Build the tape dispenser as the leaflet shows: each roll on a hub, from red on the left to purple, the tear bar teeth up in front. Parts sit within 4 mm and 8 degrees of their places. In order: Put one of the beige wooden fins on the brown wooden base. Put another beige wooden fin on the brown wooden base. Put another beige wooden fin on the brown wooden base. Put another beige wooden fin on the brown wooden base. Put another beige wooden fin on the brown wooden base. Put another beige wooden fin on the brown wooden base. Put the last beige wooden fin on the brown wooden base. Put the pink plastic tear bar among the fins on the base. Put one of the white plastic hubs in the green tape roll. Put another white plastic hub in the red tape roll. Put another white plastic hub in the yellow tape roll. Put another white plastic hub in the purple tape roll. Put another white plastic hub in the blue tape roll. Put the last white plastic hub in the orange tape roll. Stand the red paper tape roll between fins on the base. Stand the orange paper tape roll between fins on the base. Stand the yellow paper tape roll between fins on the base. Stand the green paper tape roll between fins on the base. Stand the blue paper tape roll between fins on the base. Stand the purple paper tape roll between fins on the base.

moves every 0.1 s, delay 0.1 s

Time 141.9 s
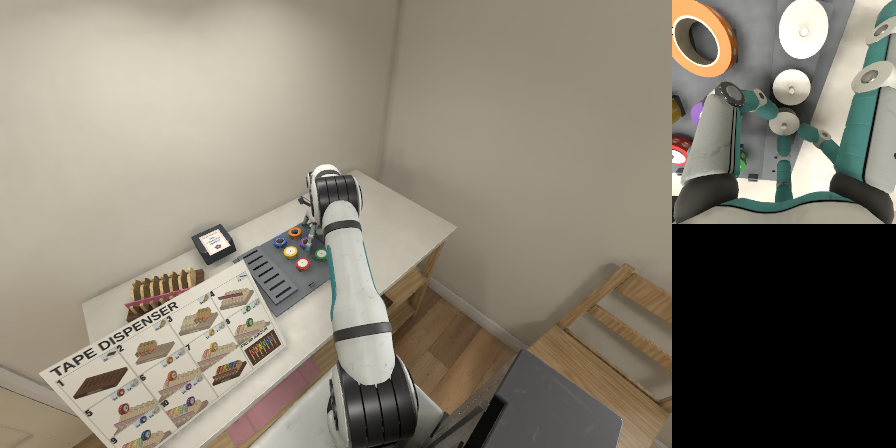C543 R483696452500600500600500494033t500476633i613463629m515520633r485520633l387463629e498586363

Rt500500499i499500500m499499499r501499499
Rt500503497i498501502m498497497r502498497l502501502
Ri496501504l504502504
Rt500504498i494502505m498497498r502498499l505502505
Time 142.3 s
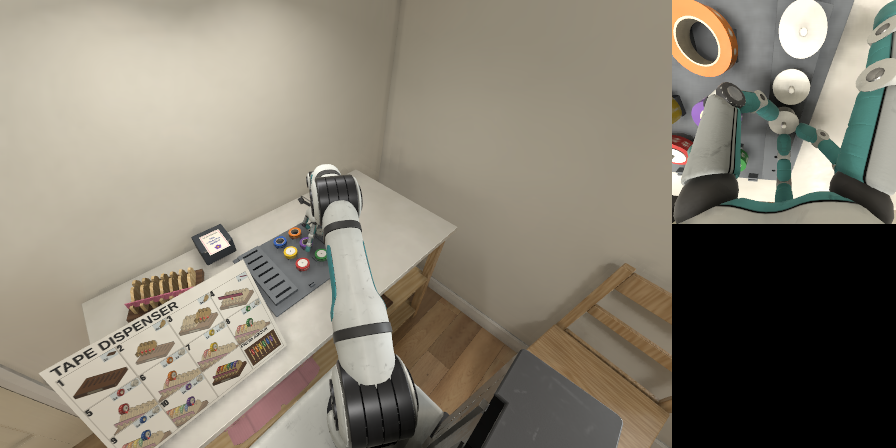C543 R483696452500600500600500494029t500477632i612464630m513518632r487518632l388463630e498586363

R500499499l505502504
R501497499r501497499
R501494499l503501502
R500486499i503499498l505501503
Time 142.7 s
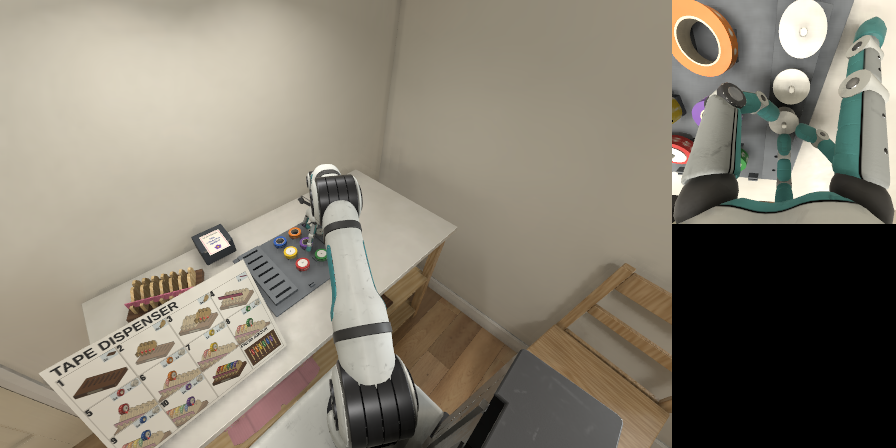C543 R483696452500600500600500494029t500478632i602467638m513518632r487518632l394466635e498586363

R499478498500501500500l506502504
R495473493500508500500
R491473488500517500500
R487482484500524500500
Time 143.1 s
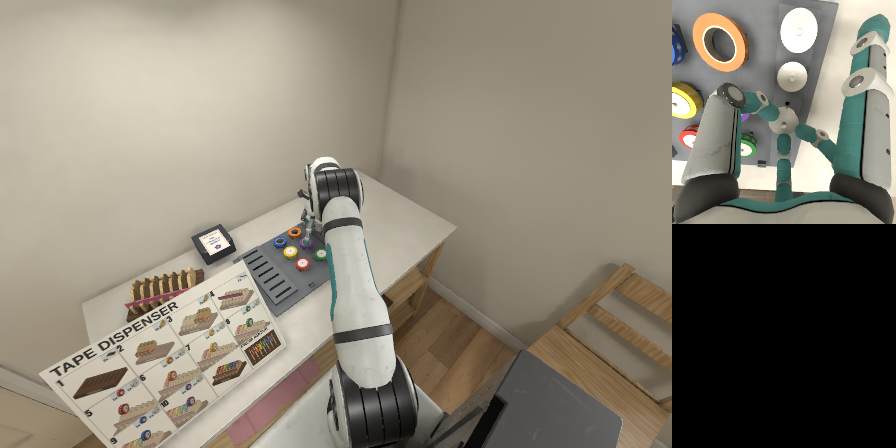C543 R481687451500600500599500485029t500478632i604466637m513518632r487518632l400467639e498581361

R486493482500527500500
R484499481500528500500
R484499481500529500500
R485500482500528500500
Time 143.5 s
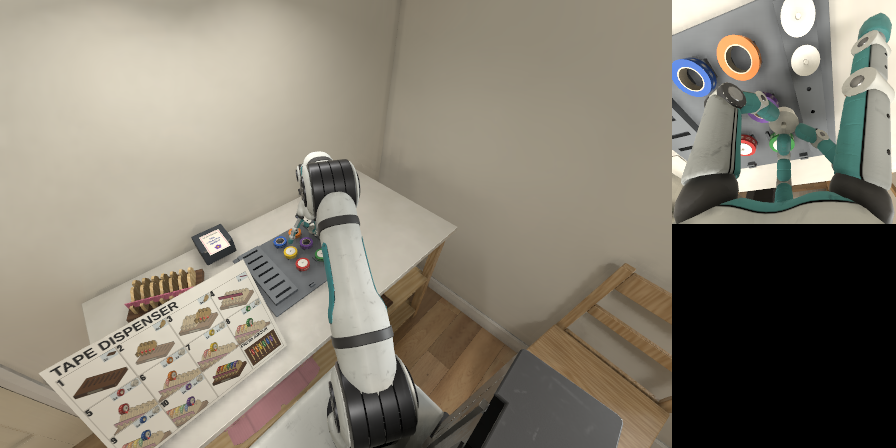C543 R475684443500600500585500447029t500478632i605466636m513518632r487518632l400468639e496573356

R487504483499525500500
R491509488500517500500
R495513493500510500500
R498509496
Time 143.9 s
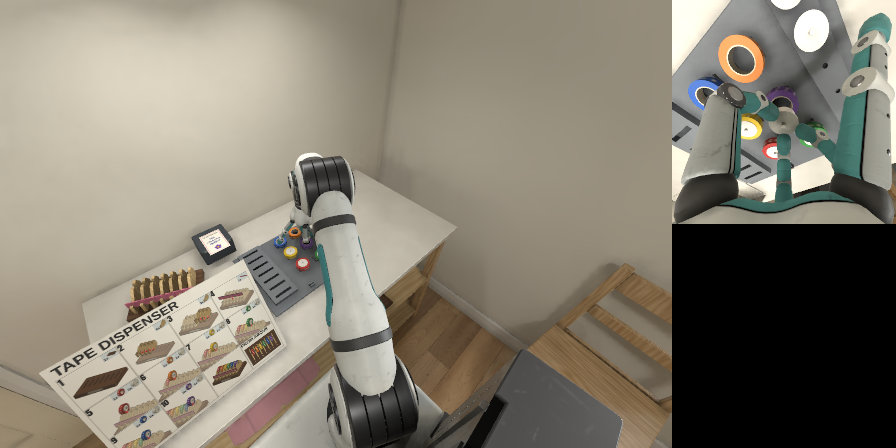C543 R470687438500600500564500423029t500478632i605466636m513518632r487518632l400468639e493570354

R500503498
hold
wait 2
R500503500500501500500
R500507501
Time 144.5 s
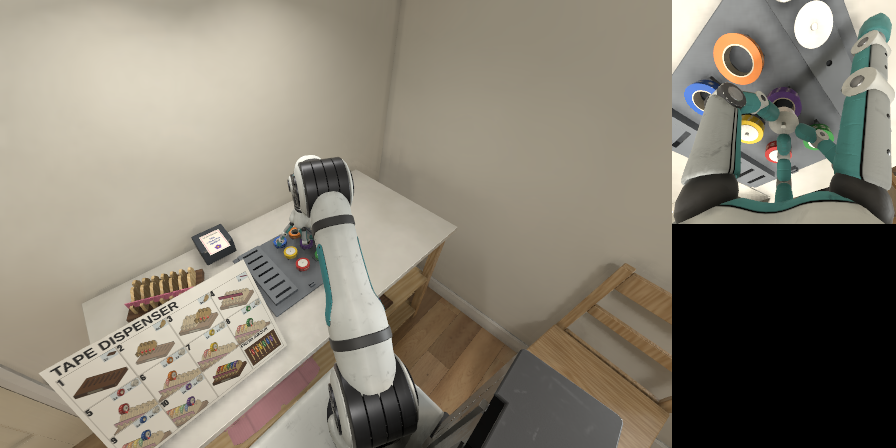C543 R469689437500600500562500422029t500478632i605466636m513518632r487518632l400468639e493571354

R500508501
R500506500m500498499r501496498
R500505499
R500505499
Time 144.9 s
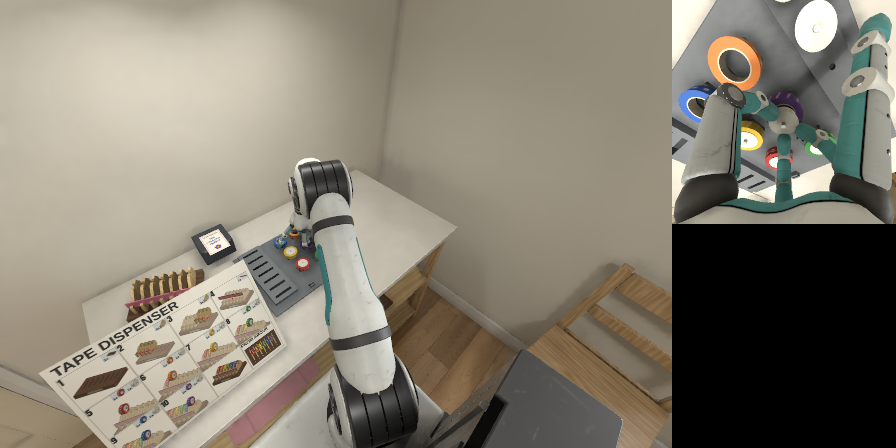C543 R469692438500600500562500421029t500478632i605466636m513518632r487518632l400468639e492573355

R500506499
R500505500
hold
R501500499
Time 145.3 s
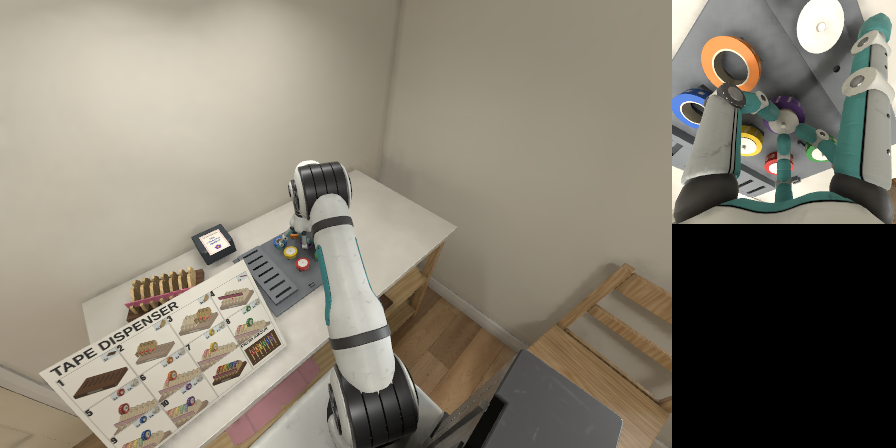C543 R469695438500600500562500421029t500478632i605466636m513518632r487518632l400468639e492575356

hold
hold
Rt500502499r501497499
Rt500501500m500499500r500499500
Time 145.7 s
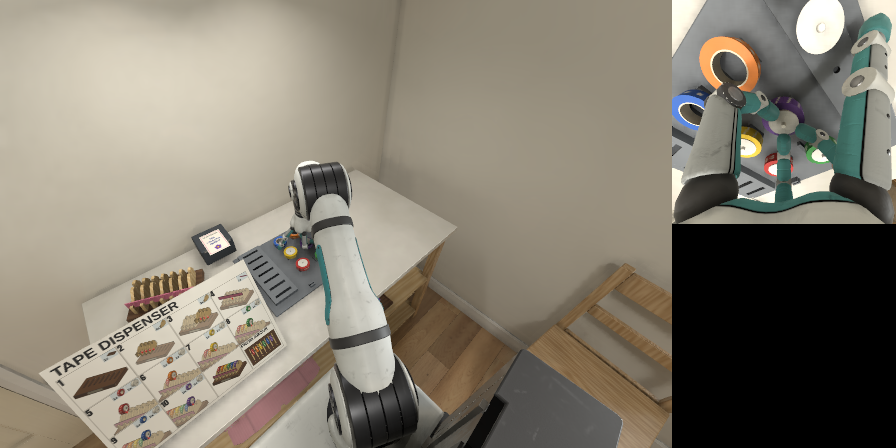C543 R469695438500600500562500421029t500478632i605466636m513518632r487518632l400468639e492575356

Rt500499500i501500500m500501500r500501500
Rr499501500
Rt500498500m501501500
Ri500500501m501502500r499502500
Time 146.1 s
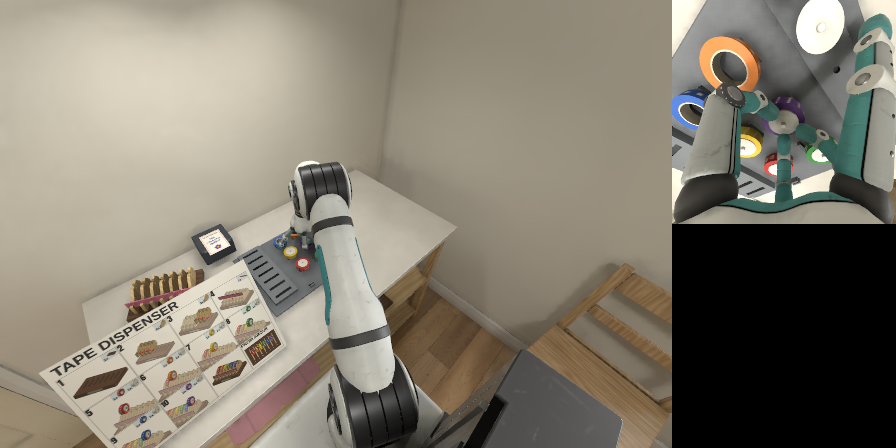C543 R469695438500600500562500421030t500477633i605466636m513518632r486519632l400468639e492575356

Rt500496500m502503500r498503500l498499499
Rt500495500i504499497m504505500r497505500l493498495
Ri505498495m503504500r497504500l491497493
Ri507498494l491497493
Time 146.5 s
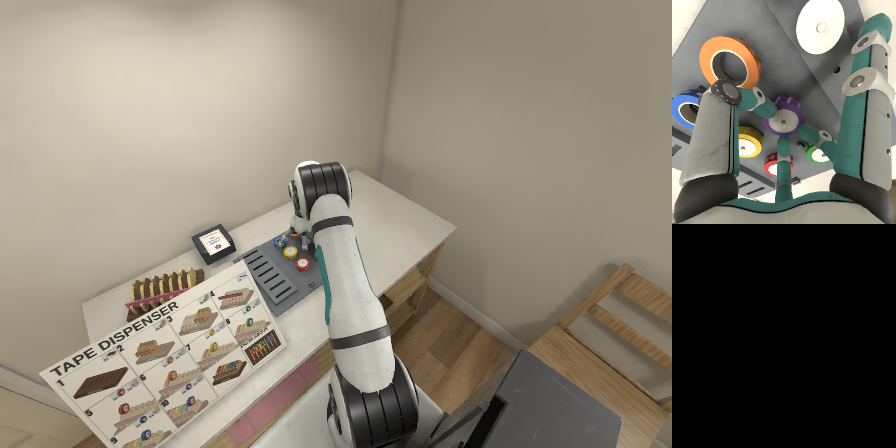C543 R469695438500600500562500421039t500472633i606466635m516522632r484522632l396466636e492575356

Rt500499500i504499497l493498495
Ri504499497
R500497499i503499497l499499499
R500487499l499499498
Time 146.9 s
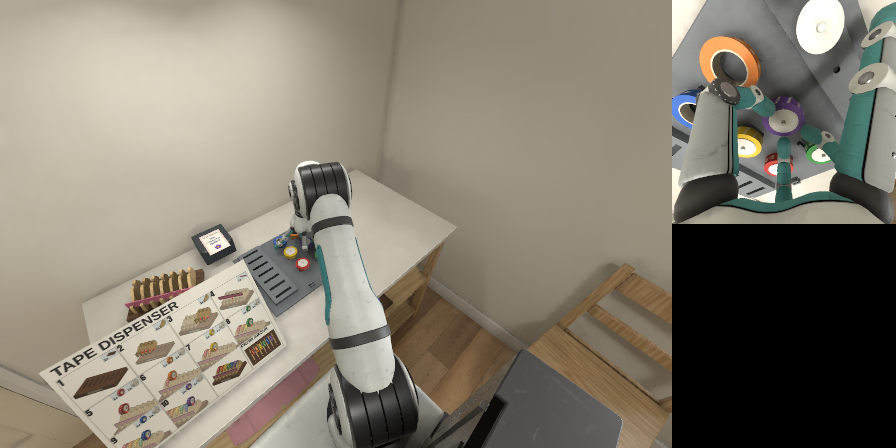C543 R469695438500600500562500421043t500471633i611464631m517524632r483524632l389464631e492575356

R501475500500499500500i502499497l498499498
R502470504501491500500i503499497
R503474508500482500500l497499497
R503484512500475500500i502499498l499500499
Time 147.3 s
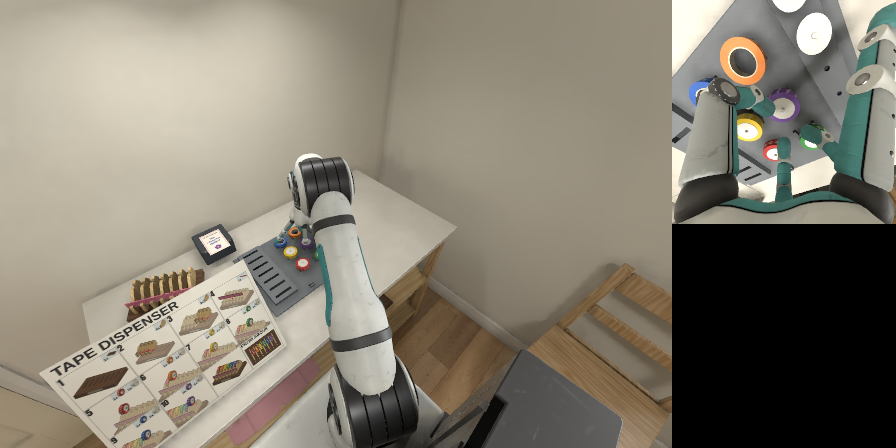C543 R470685439500600501569501427043t500471633i610464632m517524632r483524632l388463630e493571354

R504495514500471500500i503499497
R505499515500470500500l499500499
R505499515500470500500
R505499515500470500500
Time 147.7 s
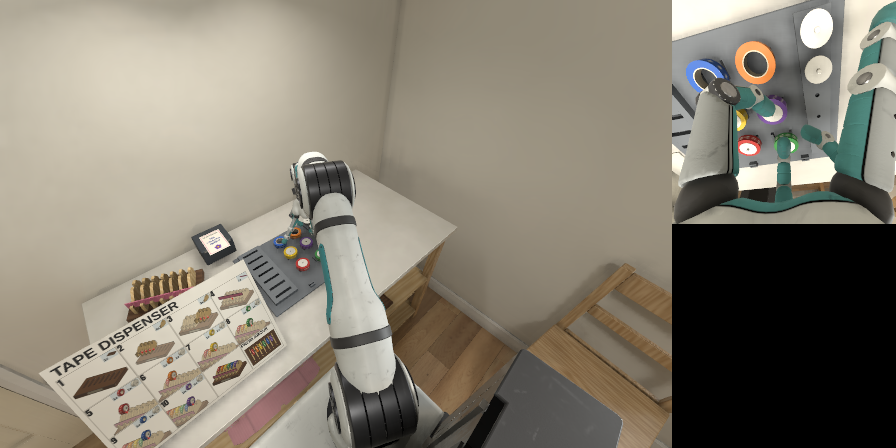C543 R471683445500600500593500463043t500471633i611464631m517524632r483524632l389464631e494574356

R505499515500470500500
R504499515500470500500
R504499514501470500500
R504500514501470500500
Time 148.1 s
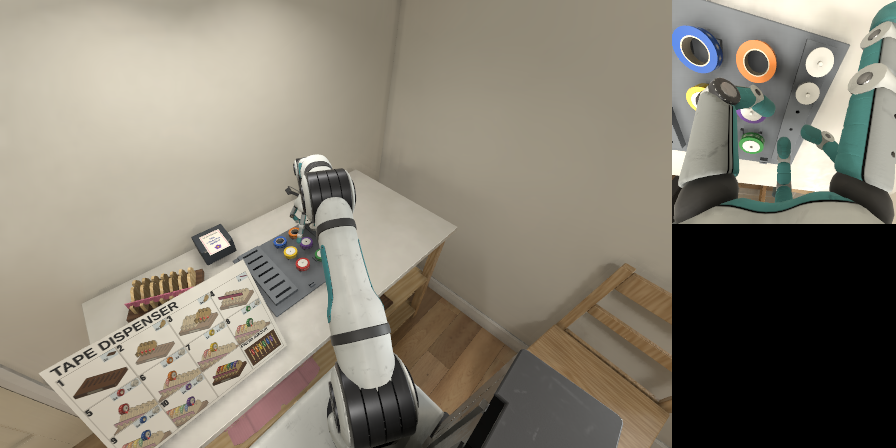C543 R473683452500600500600500508043t500471633i611464631m517524632r483524632l389464631e494581360

R505500514500470500500
R505504514500471500500
R504508513500473500500
R503514509500481500500
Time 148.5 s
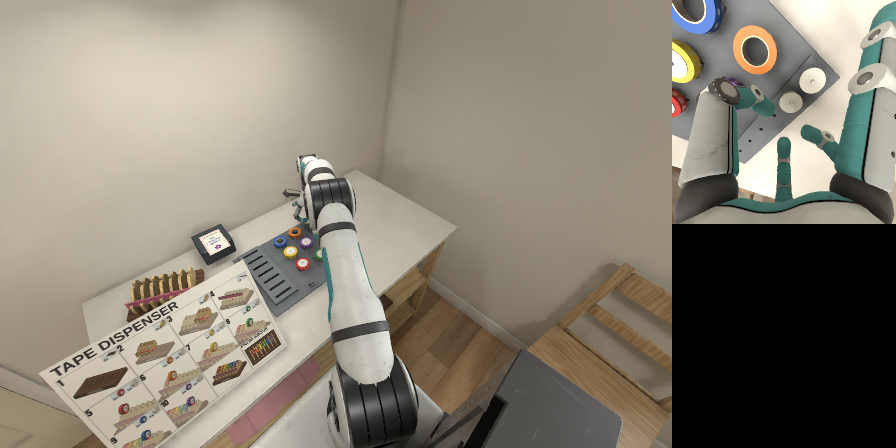C543 R475684459500600500587500550043t500471633i611464631m517524632r483524632l389464631e495588363

R502517504500490500500
R500511501501496500500
R500503500
hold
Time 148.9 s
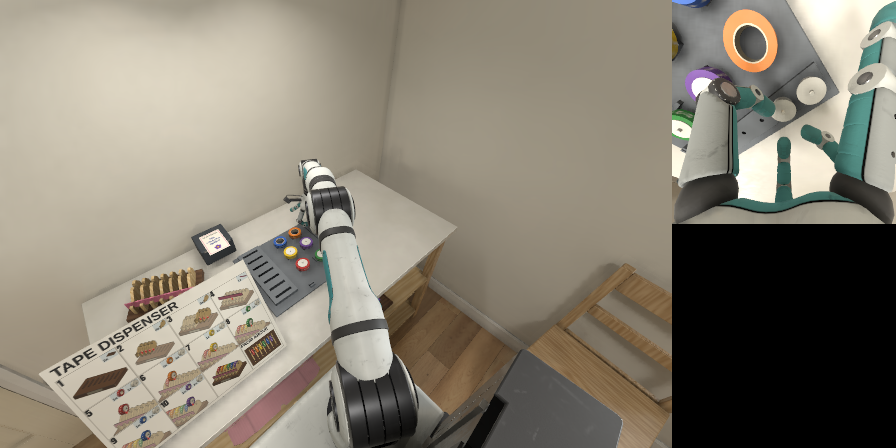C543 R476690461500600500579500562043t500471633i611464631m517524632r483524632l389464631e495595366

R500499498
hold
hold
hold
R500506499
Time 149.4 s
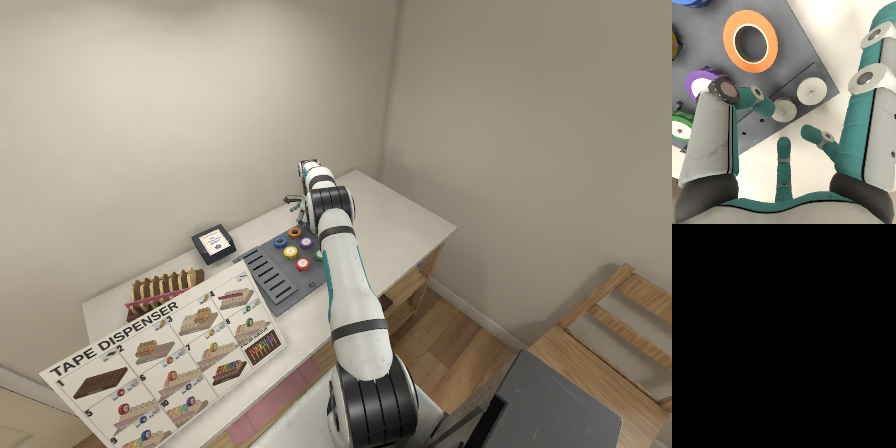C543 R476690461500600500579500562043t500471633i611464631m517524632r483524632l389464631e495595366

R500513498
R500515498
R500510499
R500505499
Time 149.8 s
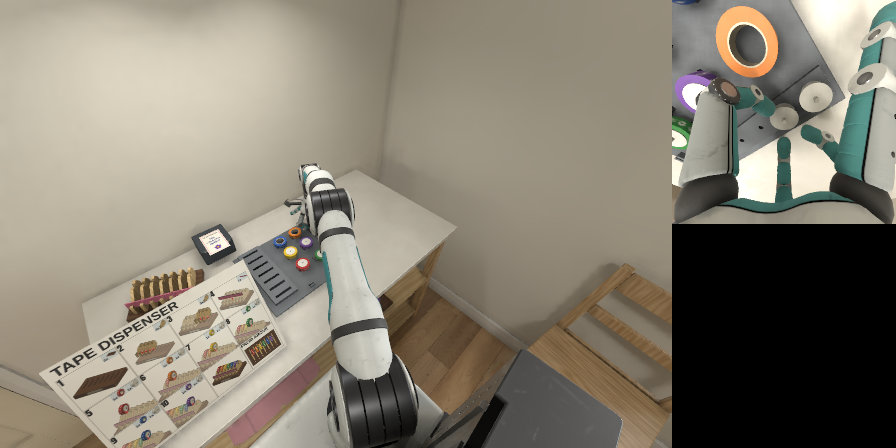C543 R476695461500600500579500562043t500471633i611464631m517524632r483524632l389464631e495597366

hold
hold
hold
Rt500504500i502499498m498497500r502497500
Rt500506500m497496500r503496500
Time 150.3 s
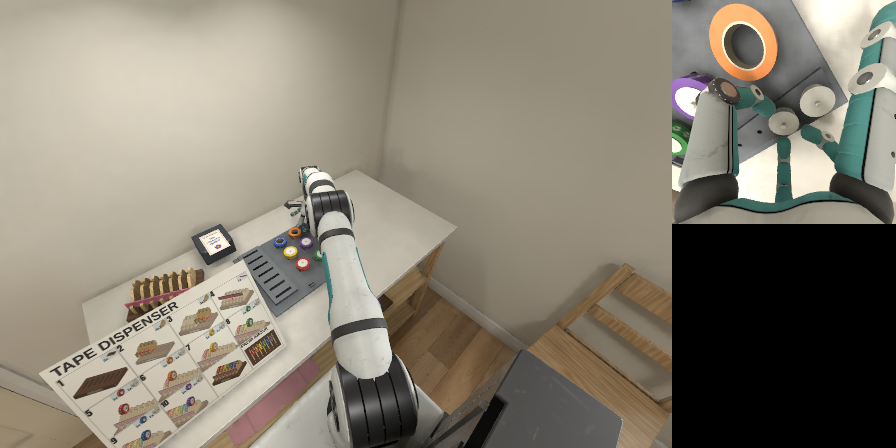C543 R475696461500600500579500562043t500471633i611464631m517524632r483524632l389464631e495598367

Rr503496500
Rt500505500i501500499m497496500r503496500
Rt500502500m497496500r503496500
Rt500499500m499498500r501498500
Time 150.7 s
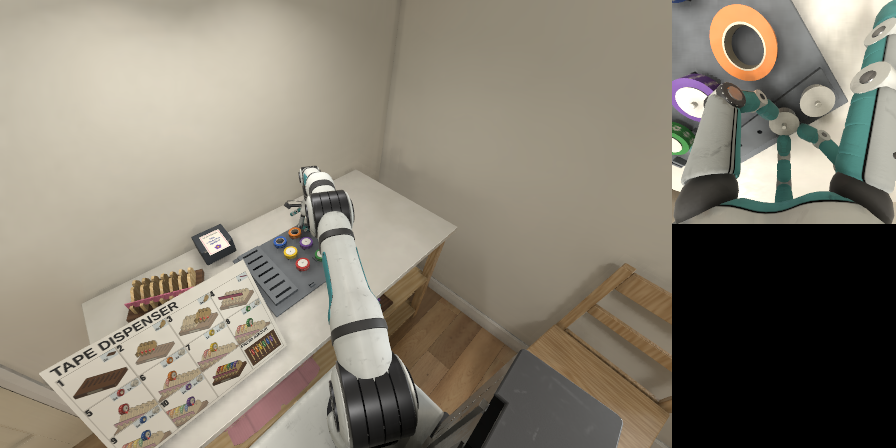C543 R475696461500600500579500562032t500477633i612463630m514520633r486519633l389464631e495598367

Rt500501498i500500499m499499498r501499498l499500499
Rt500504497i499500501m499498497r502498497l501500501
R500498499i497501502m499499498l503501502
R500496499i497501502m499498500l503501503
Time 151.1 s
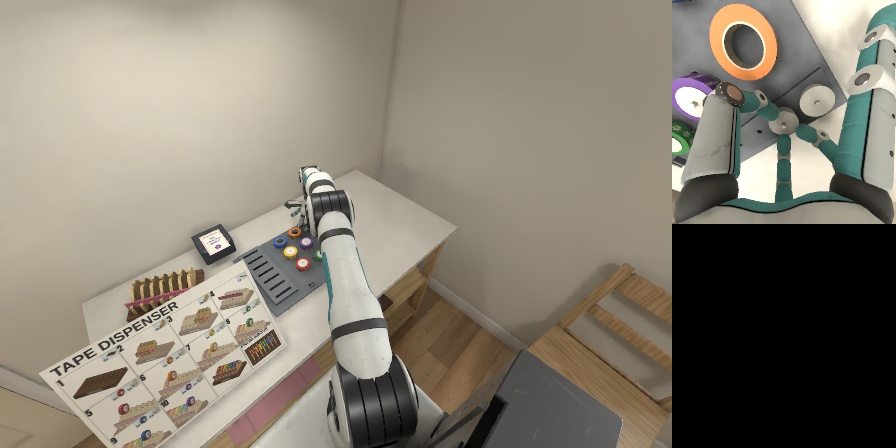C543 R475696461500600500579500562030t500477632i609464633m514519632r487519632l390464632e495598367

R500488499i497501502r501498499l503501502
R500478499i494502505m498498499l505502504
R492472493500499500500i494502504
R476473483500498500500i494502504l505502503
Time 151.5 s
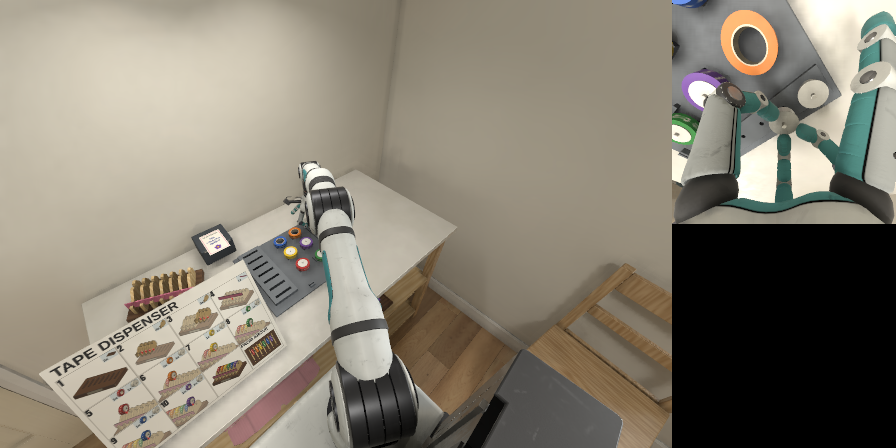C543 R475690461500600500579500562030t500478632i605466636m513519632r487519632l395466636e495596366

R461480473500496500500
R452490467500495500500t500502499l503501502
R450497464499495500500
R450499465499496500500
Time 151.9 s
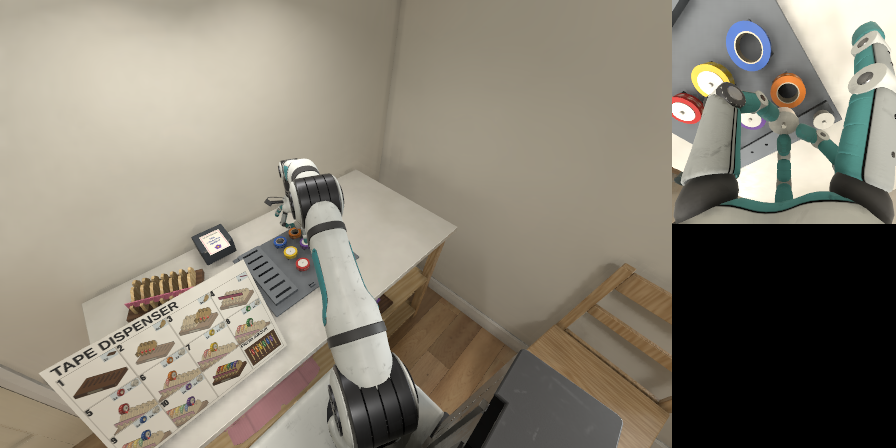C543 R458684449500600500575500567030t500478632i600467639m513519632r486519632l399468639e489584360

R460504472500497500500
R477512483500498500500
R491514492
R498508497
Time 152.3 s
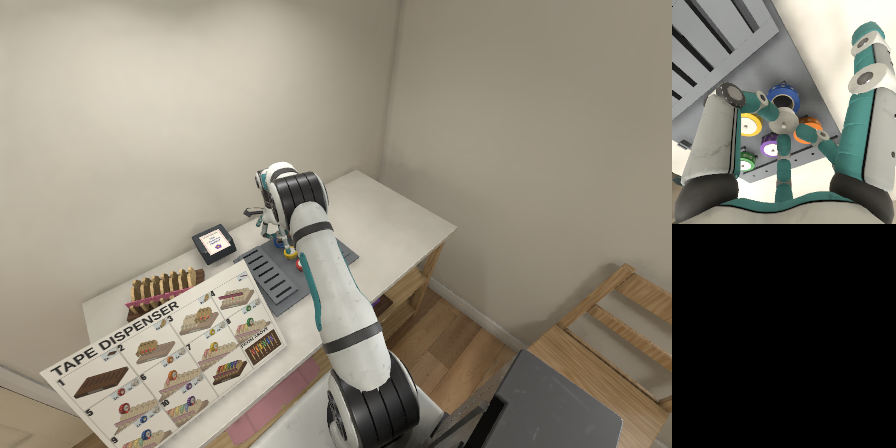C543 R443687440501600500572499569030t500477632i600468639m513519632r486519632l400468639e481580355

R500501499500500501500
hold
hold
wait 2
R501503500
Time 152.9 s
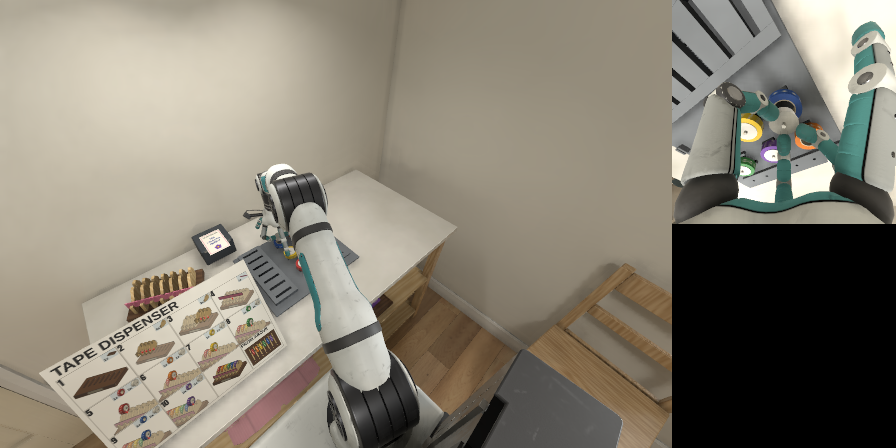C543 R443688439500600500572500569030t500477632i600468639m513519632r486519632l400468639e480581355

R501507500501499500500
R501508499
R500506499
R500505499
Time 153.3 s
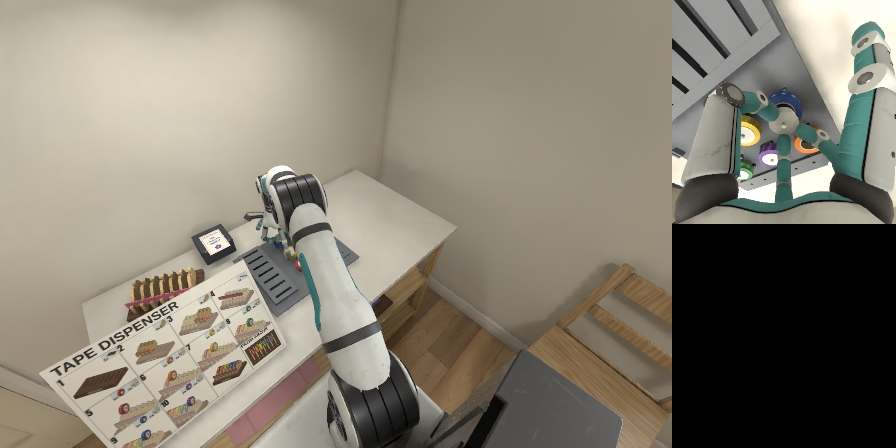C543 R443691439500600501571500570030t500477632i600468639m513519632r486519632l400468639e480582356

R500506499
R501506499m499497498
R501505499
R501502500
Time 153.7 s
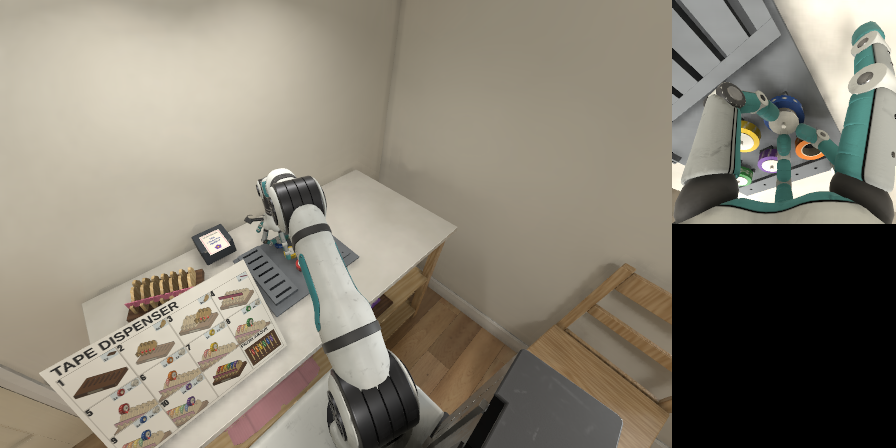C543 R443694439500600501571500570030t500477632i600468639m513519632r486518632l400468639e480583356

hold
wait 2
R500499499t500501499m500499499r500499499
Rt500500499m500499500r500499500
Rt500499500m500501500r500501500
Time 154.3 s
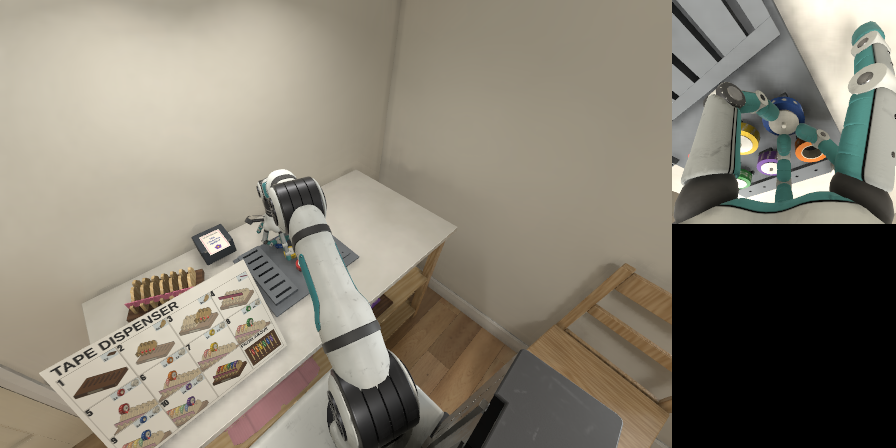C543 R443695439500600501571500570030t500477632i600468639m513518632r487518632l400468639e480584357

Rm501501500r499501500
Rt500498500m501502500r499502500
Rt500497500i501500499m502502500r498502500l499500499
Rt500495500i507498495m503504500r497504500l493498495
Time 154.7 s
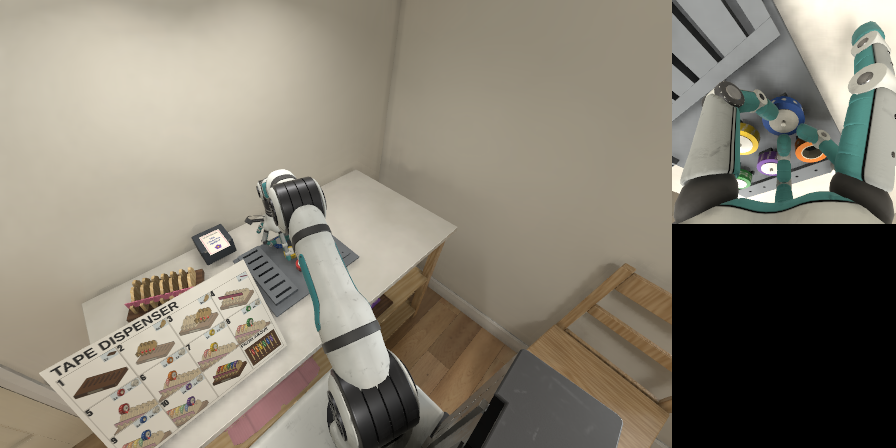C543 R443695439500600501571500570033t500476632i600468639m514519632r486520632l400468639e480584357

Ri509497494m503504501r497504501l490497493
Ri508497494l491497493
Ri506498495l494498495
R501491499i503499497l497499497
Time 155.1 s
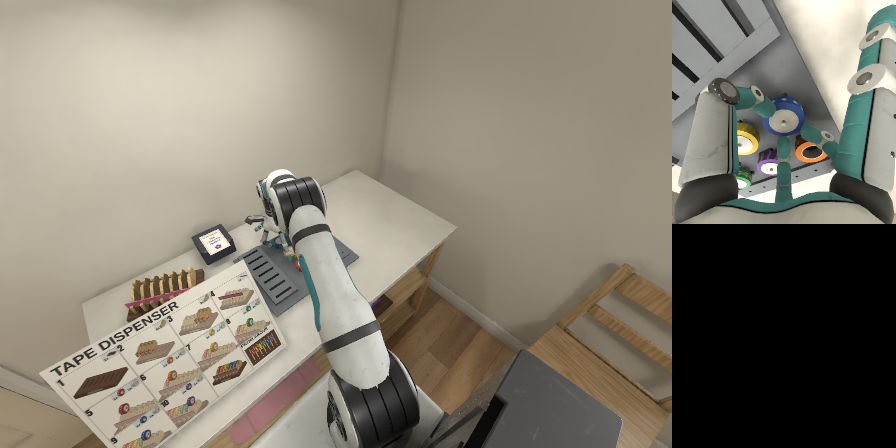C543 R443695439500600501571500570042t500471632i609465633m517523633r483523632l391465632e480584357

R501476499t500499501
R508469508500494500500l496498496
R520473522501483500500i504499496
R531483536502474500500
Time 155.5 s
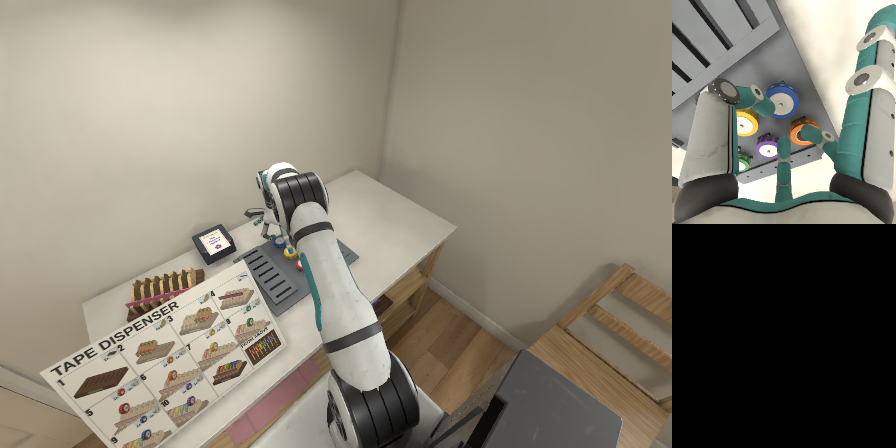C543 R445686442500600501566499575043t500470633i609464632m517523633r483524633l389464631e481580356

R538493544503469500500
R539501544503469499500i502499498l499500499
R537504542503470499500
R531508534502474500500
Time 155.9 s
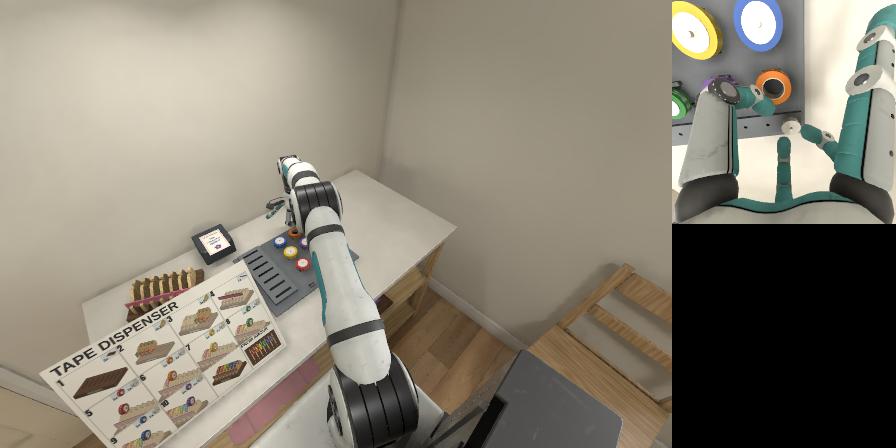C543 R461683460499600504527496596043t500470633i609465633m517523633r483524633l388464630e488590362

R520516521502484500500i504499496
R508518509502493500500
R502510502
Ri502499498
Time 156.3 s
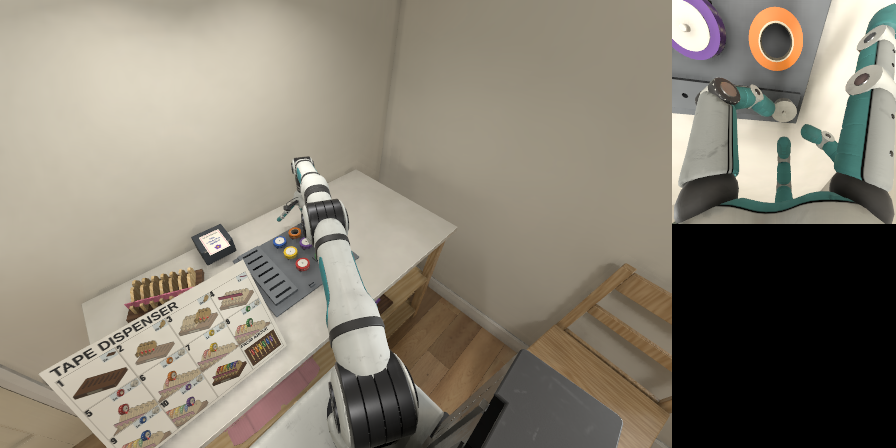C543 R468690469498600506506494600043t500470633i610465632m517523633r483524633l389464631e492606367

R500499498500500499500
hold
R499499499500500500500i504499496
R500498499
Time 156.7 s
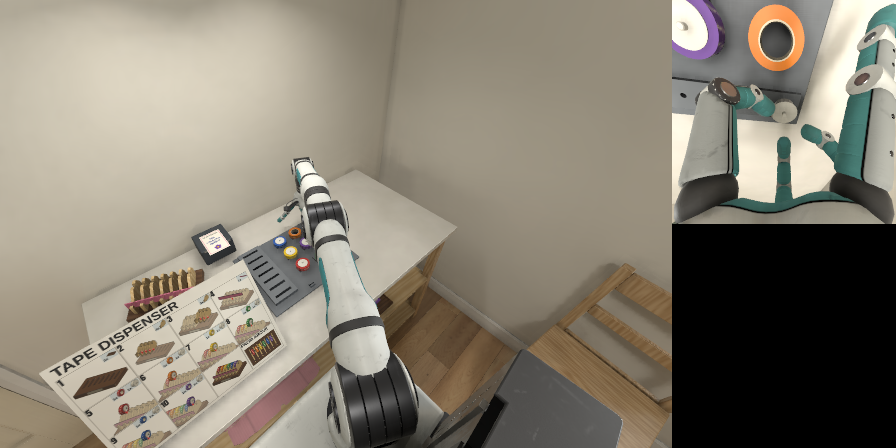C543 R468690469499600506506494600043t500470633i609464632m517523633r483524633l389464631e492607368

hold
Ri503499498
hold
Ri503499497
